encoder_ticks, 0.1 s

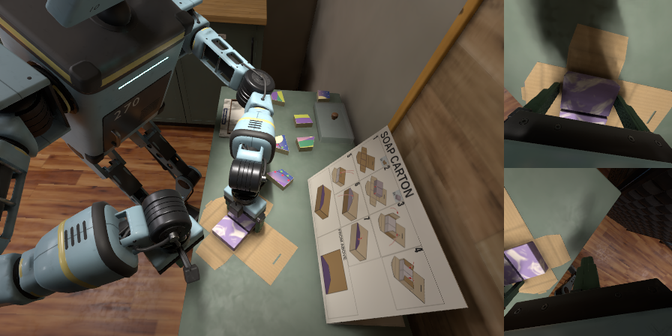R joints 99 55 -72 114 79 -99 70, 463 -286 93, -2 -7 -100, -25 -97 7, 0. L joints 101 -4 -84 67 70 -89 150, 516 -81 19, 0 0 -100, 98 -18 0, 99. Torso joints 371. Base. Camera 673 -382 695, -26 55 -79, 87 49 5
3176,2679,1230,3344,2945,918,2847,0,3201,2003,1090,2810,2850,1036,3749,99,371,0,0,2048

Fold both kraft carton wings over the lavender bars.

3176,2677,1230,3342,2944,918,2846,0,3209,2005,1098,2819,2855,1024,3753,99,371,0,0,2048
